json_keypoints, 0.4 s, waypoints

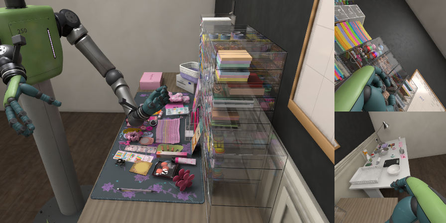R 500 -294 345, 72 25 -65, 25 -96 -10, 96, tips 15 -12 123, 21 106 124, 4 106 125, -13 107 122, -28 104 102. L 663 65 280, 68 -57 46, -28 -78 -56, 10, tips 18 -29 106, 18 -65 108, 6 -44 74, -10 -40 67, -21 -39 59. Camera 1064 -628 655, -42 77 -48, 89 46 -2
{"right": {"points": [414.0, -323.9, 422.6, 485.6, -237.6, 350.5, 514.2, -349.4, 338.5], "thumb": [14.9, -12.0, 123.1], "index": [21.1, 105.6, 124.2], "middle": [3.9, 106.3, 125.3], "ring": [-12.6, 106.7, 121.6], "little": [-28.2, 104.3, 102.2]}, "left": {"points": [581.7, 134.1, 224.8, 658.7, 53.5, 271.7, 667.2, 76.9, 288.5], "thumb": [17.8, -29.3, 106.2], "index": [17.9, -64.9, 107.7], "middle": [6.4, -43.8, 73.9], "ring": [-10.0, -39.6, 66.5], "little": [-21.3, -39.2, 59.3]}}

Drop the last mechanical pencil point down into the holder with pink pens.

{"right": {"points": [414.0, -324.0, 422.5, 485.6, -237.7, 350.4, 514.2, -349.5, 338.4]}, "left": {"points": [598.7, 41.0, 237.9, 649.3, -68.2, 225.2, 665.8, -59.0, 249.0], "thumb": [17.8, -29.2, 106.2], "index": [18.1, -64.4, 107.7], "middle": [6.4, -43.9, 73.7], "ring": [-10.1, -39.7, 66.5], "little": [-21.0, -39.1, 59.4]}}
